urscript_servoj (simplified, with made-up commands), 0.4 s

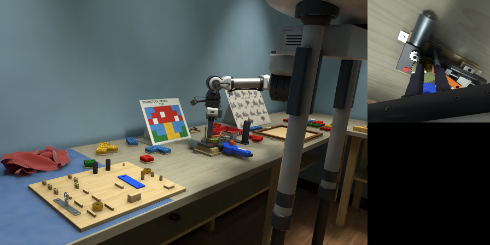R joints 74 90 -95 127 -93 85 9, 618 -72 81, 0 0 -100, 70 -72 0, 20. Torso joints 616. Base. Camera -254 925 397, 71 -68 -20, -68 -73 7
servoj([1.2938, 1.5750, -1.6639, 2.2110, -1.6230, 1.4898, 0.1486])
rq_move(209)
set_torso([0.616])
set_base([0.000, 0.000, 0.0000])

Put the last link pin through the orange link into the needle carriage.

servoj([1.2967, 1.6035, -1.6139, 2.2154, -1.5707, 1.5128, 0.1476])
set_base([0.000, 0.000, 0.0001])
